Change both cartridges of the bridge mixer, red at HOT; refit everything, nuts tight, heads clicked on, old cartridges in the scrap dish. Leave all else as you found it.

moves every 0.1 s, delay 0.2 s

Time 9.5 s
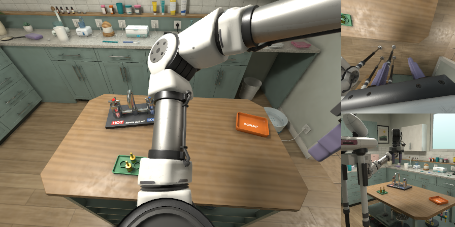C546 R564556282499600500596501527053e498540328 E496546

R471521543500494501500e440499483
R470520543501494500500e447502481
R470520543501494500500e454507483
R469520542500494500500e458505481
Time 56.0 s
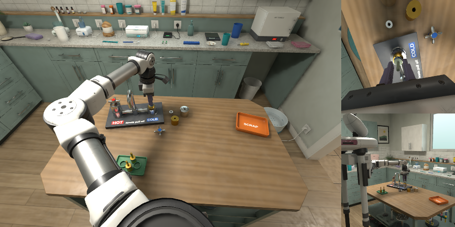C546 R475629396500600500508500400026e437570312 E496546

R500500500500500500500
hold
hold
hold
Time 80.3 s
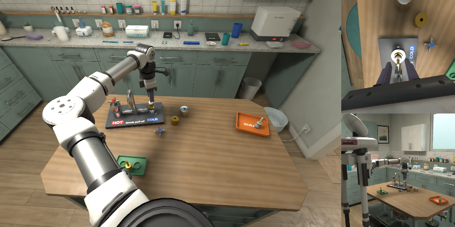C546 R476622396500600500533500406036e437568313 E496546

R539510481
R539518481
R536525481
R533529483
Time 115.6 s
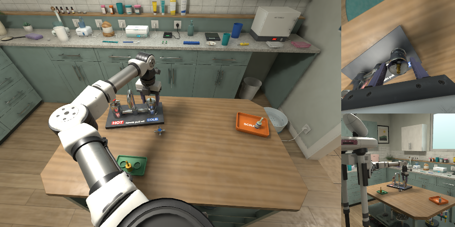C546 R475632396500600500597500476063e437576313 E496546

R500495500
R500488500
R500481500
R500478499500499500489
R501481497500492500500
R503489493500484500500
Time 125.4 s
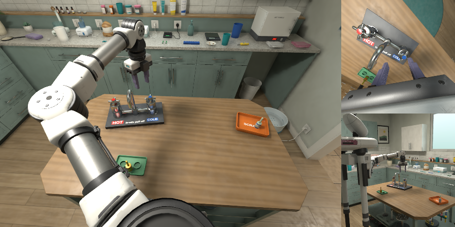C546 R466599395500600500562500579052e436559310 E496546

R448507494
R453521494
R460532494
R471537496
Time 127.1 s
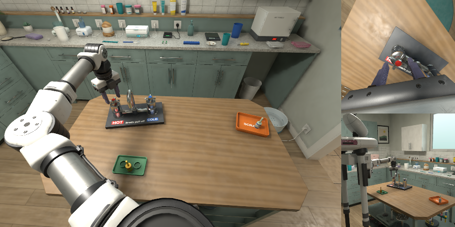C546 R430622391500600500562500579052e425570300 E496546

hold
R500500500
R500500500500500500472
hold
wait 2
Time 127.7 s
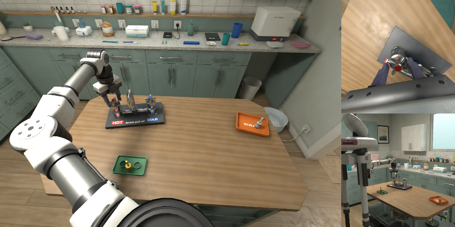C546 R430626391500600500562500579052e425574300 E496546

hold
hold
hold
hold
R500493501
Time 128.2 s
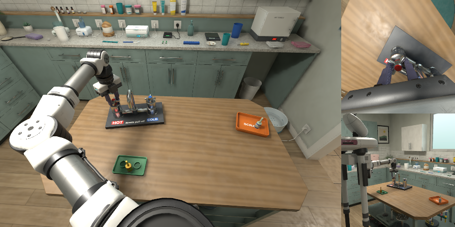C546 R430626391500600499562500579033e425574300 E496546

R500486501
R499478501
R498478499
R491488494
R482496488
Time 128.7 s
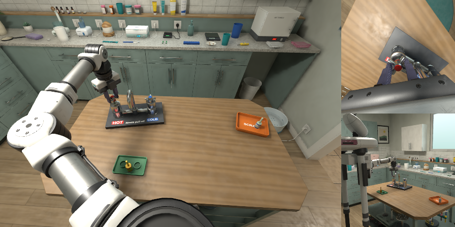C546 R430620391500600500562500579033e425571300 E496546

R472505481
R465512476
R462523474
R465530476
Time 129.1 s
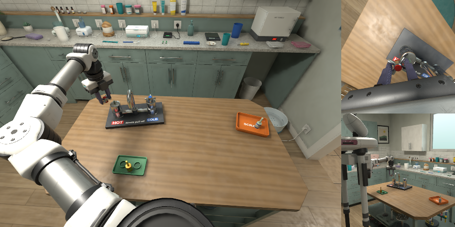C546 R421619385500600500562500579033e422570295 E496546

R471538481
R478543486
R486546491
R493543495
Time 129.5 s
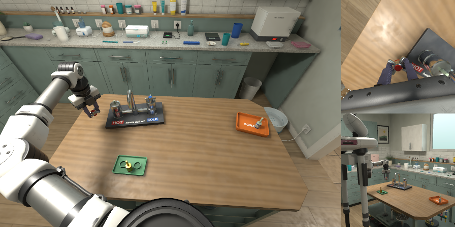C546 R407634376500600499562500579033e416576285 E496546

R498534498501500500500
R500524499
R500512500
hold
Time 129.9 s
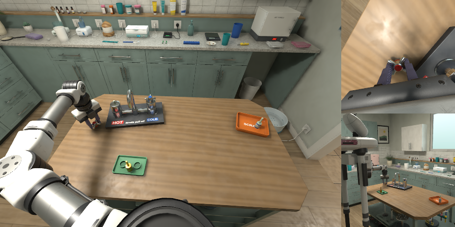C546 R404650373500600500562500579033e415585283 E496546

hold
R500501500500500500516
hold
hold
hold
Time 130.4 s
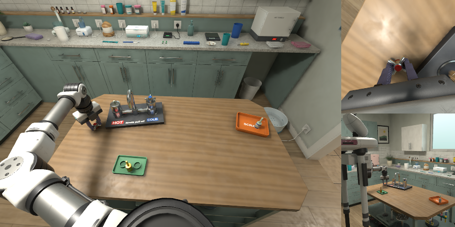C546 R404652374500600500562500579033e415587283 E496546

hold
hold
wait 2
R500496501
R500490500
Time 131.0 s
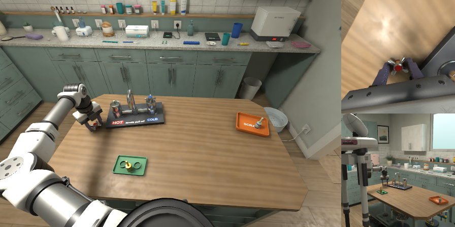C546 R404652373500600500562500579049e415587283 E496546

R500482500
R500475500500500500517
R502464502
R506456504500501500500
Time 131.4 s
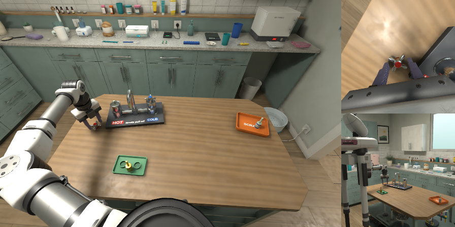C546 R404647374500600500562500579049e415585283 E496546

R513454508500502500500
R520457513e507481515
R528465518499501500500e511485521
R533474522e513489522
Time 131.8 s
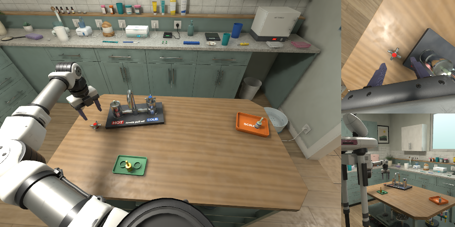C546 R408628376500600500563499578066e416576284 E496546

R537484525500502500500
R538496525
R530509521500501500500
R520517514500501500500
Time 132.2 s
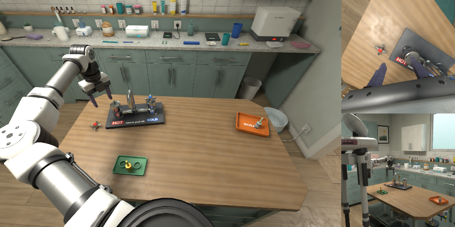C546 R423619386500600500565500576066e421571294 E496546

R510523507
R503525502
R501521500
R500515499
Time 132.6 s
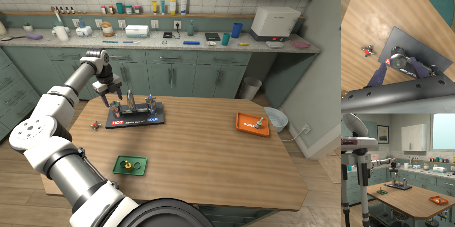C546 R430626391500600500565500576066e425573300 E496546

R500507500
hold
hold
R499500500500500500476
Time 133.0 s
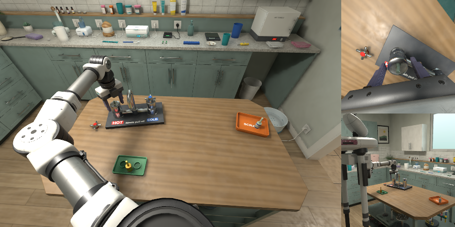C546 R430632391500600500565500576066e425577299 E496546

hold
hold
hold
hold
hold
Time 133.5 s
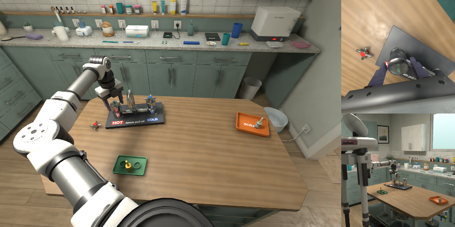C546 R430632391500600500565500576056e425577300 E496546

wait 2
R500494500500500500490
R500487500
R500476500
R500469500
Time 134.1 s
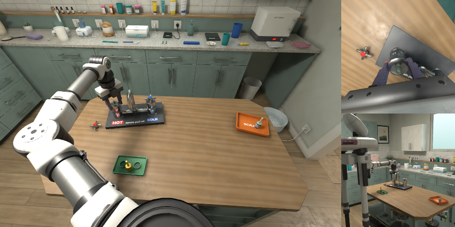C546 R430632391500600500565500576049e425576300 E496546

R500466500
R500467499
R497473493
R493481486
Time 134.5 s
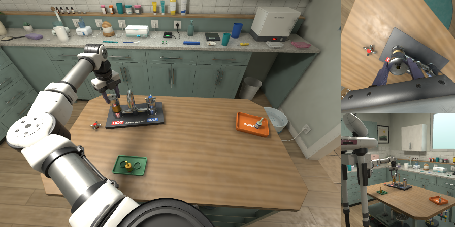C546 R430619391500600500565500576049e425570300 E496546

R486495475
R482509466
R479520461
R479525460
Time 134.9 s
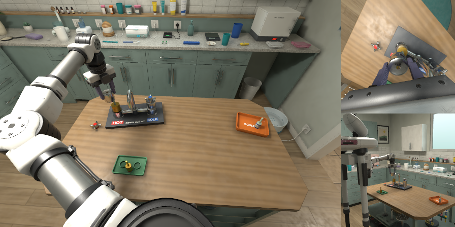C546 R427611385500600500566500576049e422566294 E496546

R480529462500500500500
R482531464
R483534466
R484537469
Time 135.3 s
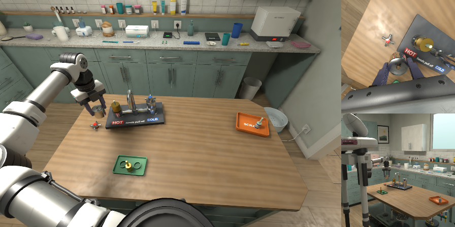C546 R418621368500600500565500576049e413572277 E496546

R487539476
R491537484
R496530492
R499522497500500500514e500514496
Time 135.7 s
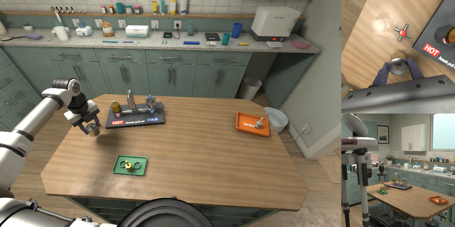C546 R411637355500600500566500576049e409580263 E496546

R500511500e501511500
R500503501e501505502
Re500498501
hold
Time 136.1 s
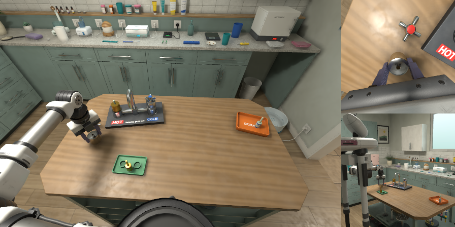C546 R410647353500600500566500576049e409586261 E496546

hold
R500499500
hold
hold
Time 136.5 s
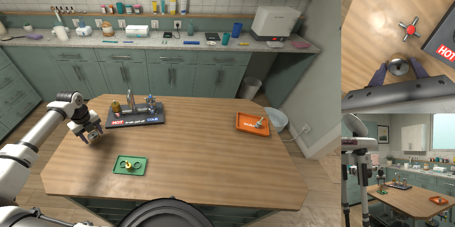C546 R410647353500600500566500576063e409585261 E496546

R500486500
R501471501500502500491
R504462509500508500500
R510460519500515500500
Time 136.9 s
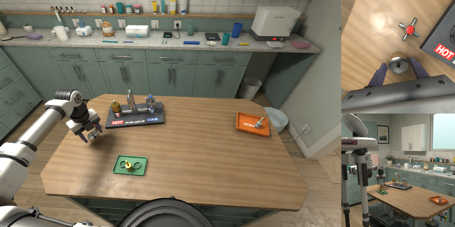C546 R410643353500600500566500575063e409584261 E496546

R516463530500519500500
R520468537500520501500
R522474543500519501500
R524479545500519500500
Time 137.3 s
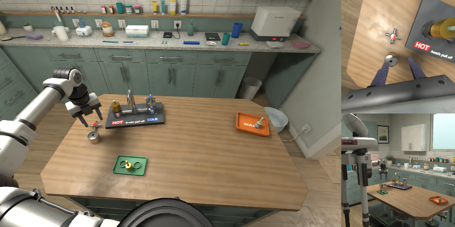C546 R415626363500600500581500559054e410575269 E496546

R524486546500519500500
R523494545500519500500
R518507535500519501500
R512518523501518501500
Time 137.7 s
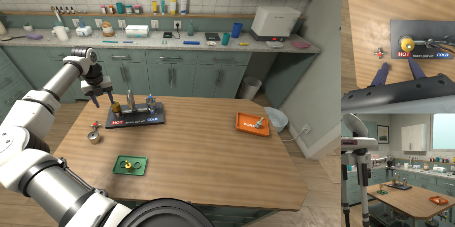C546 R426618382500600500594500533054e418570289 E496546

R505525512501511500500
R502526504
R500522500
R500515499
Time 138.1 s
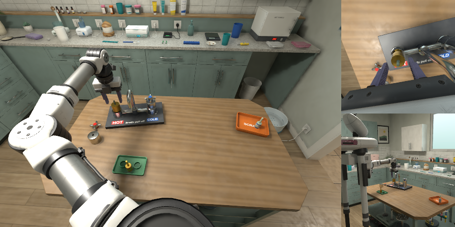C546 R430626391500600500599500513054e425573300 E496546

R500507500
hold
hold
R500500500500500500477
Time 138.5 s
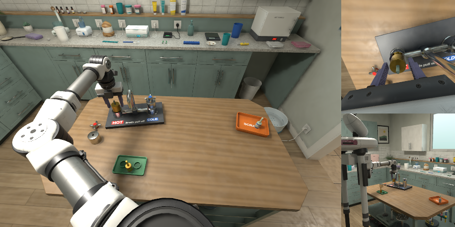C546 R430632391500600500599500513054e425576299 E496546

hold
hold
hold
hold
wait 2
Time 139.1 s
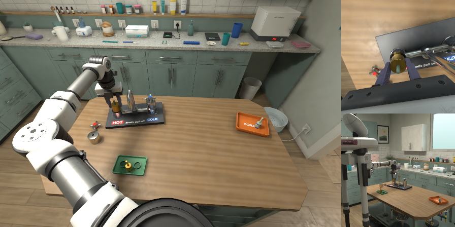C546 R430632391500600500599500513040e425576299 E496546

hold
R500500500500477500500
R500500500500454500500
R500500500500445499500
R500500500500444499500
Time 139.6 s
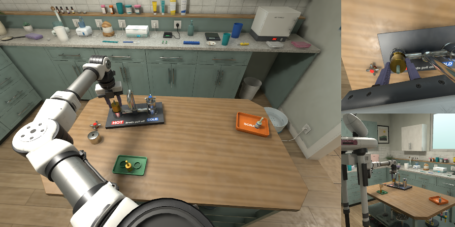C546 R430632391500600500594500535039e425576299 E496546

R501500500500444499500e500504501
R501500500500445499500
R501500500500445499500
R501500500500445499500
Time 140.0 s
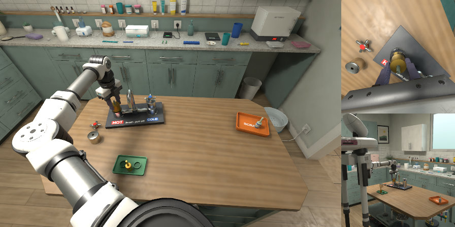C546 R430631391499600500538500592039e425576299 E496546

R501500500500445499500
R501500501501444499500
R501500501501444499500
R501500501501445499500
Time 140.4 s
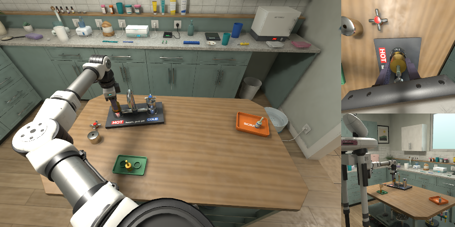C546 R430631391499600500458500591039e425576299 E496546

R501500501500445499500e500503499
R500500501500445499500
R500500501501445499500
R500500501501444499500
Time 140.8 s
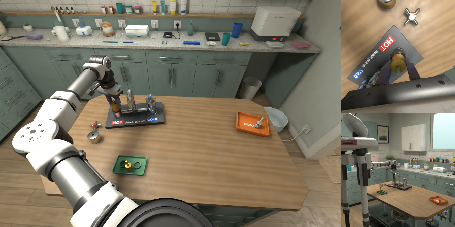C546 R430631391499600500405500531039e425576299 E496546

R500500501500444499500
R500500501500445499500
R500500501501445499500
R500500501501445499500
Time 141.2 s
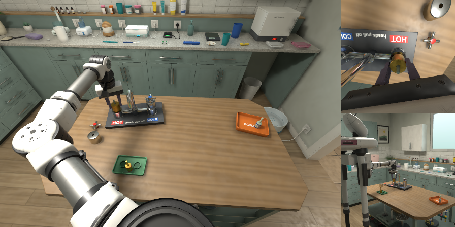C546 R430631391499600500408499461039e425576299 E496546

R500500501501444499500e499504499
R500500501501444499500
R499500501501445499500
R499500501501445499500
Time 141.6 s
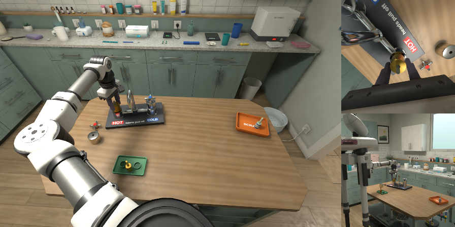C546 R430632391499600499476499403039e425578300 E496546

R499500501501444499500
R499500500501444499500
R499500500500445500500
R499500500500449500510
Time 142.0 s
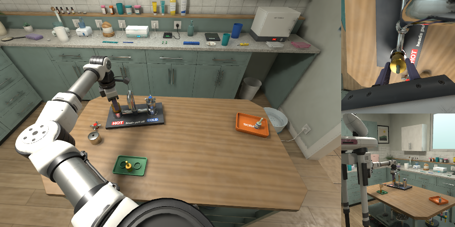C546 R430632391500600499546499411039e425578300 E496546

R500500500500467500509
hold
R500500500
R500500500500504500500
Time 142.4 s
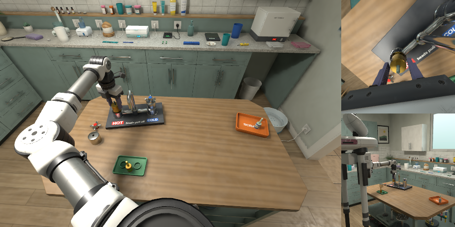C546 R430632391500600500592500462049e425578299 E496546

R500500500500523500500
R500500500500543500500
R500500500500553501500
R500500500501555501500
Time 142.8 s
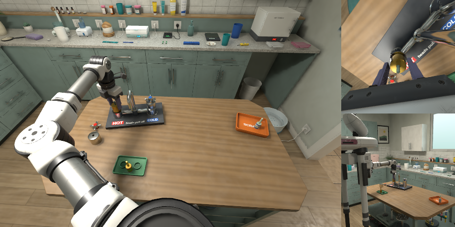C546 R430632391500600500581500442048e425578299 E496546

R500500500500555500500
R500500500500555500500e500502499
R500500500500555501500
R500500500500555501500
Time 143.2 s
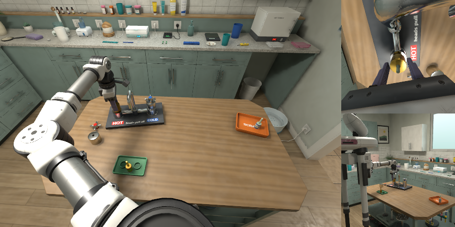C546 R430632391500600500514500401048e425577299 E496546

R500499500500555500500
R500500500501555500500
R500500500501555500500
R500500500500555501500
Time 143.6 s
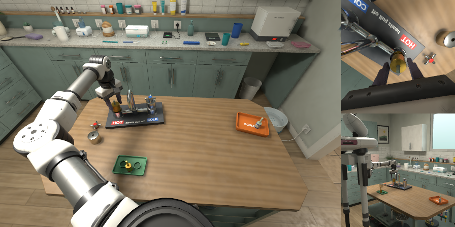C546 R430631391500600500437500422048e425577300 E496546

R500500500500555501500
R500500500500555501500
R500500500500555500500
R500500500500555500500
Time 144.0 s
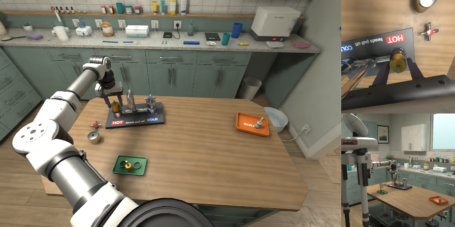C546 R430631391500600500400500493048e425576299 E496546

R500500500500555500500e500503499
R500500500501555501500
R500500500501555501500
R500499500500555501500
